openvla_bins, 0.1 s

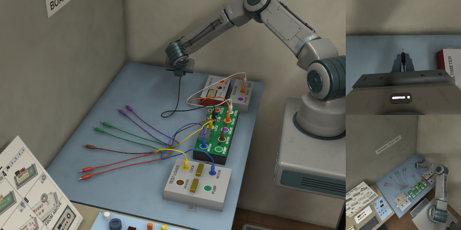R 37 -179 1879, 10 21 97, 98 12 -13, 10. Base. Camera 1008, 1 -81 -58

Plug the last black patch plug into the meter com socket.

129 125 124 120 137 137 1 128 128 128
